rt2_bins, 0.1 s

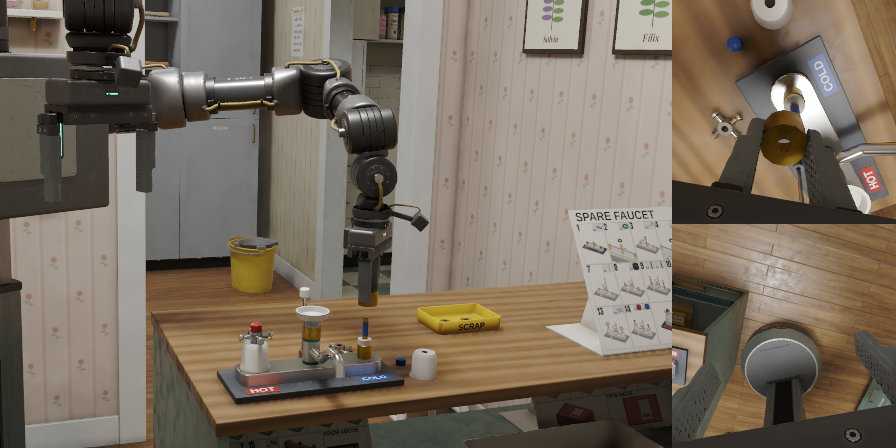R 599 -157 397, 0 0 -100, 0 -100 0, 110. L 541 425 151, 0 1 -100, 36 -93 -1, 32. Base. Camera 1434 -717 550, -64 75 -19, 76 65 4

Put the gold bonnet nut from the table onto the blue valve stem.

0 128 128 128 128 128 128 0 129 127 129 128 128 128 201 128 128 128
